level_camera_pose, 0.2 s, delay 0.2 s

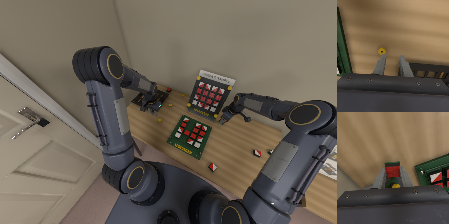R 366 669 428, -6 99 8, -75 1 -66, 31. L -99 637 465, 0 100 0, -87 0 49, 31. Base. Camera 1546, 0 80 60, 100 0 0
R592667357494599508425501434031 L475659366500600500413500549031 B500500500

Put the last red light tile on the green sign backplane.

R568662348493600507435500424028
